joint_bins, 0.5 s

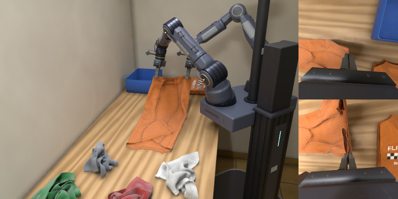R joints -29 51 9 91 -17 43 2, 439 107 190, 0 24 -97, 72 -68 -17, 4. L joints 1 48 6 73 -42 67 68, 582 260 190, 0 24 -97, 72 -68 -17, 2. Torso joints 572. Base. Camera -957 1064 809, 82 -39 -41, -45 -89 -5

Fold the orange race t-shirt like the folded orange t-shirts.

113 118 128 127 128 140 141 13 132 107 129 142 132 128 122 0 128 128 128 128
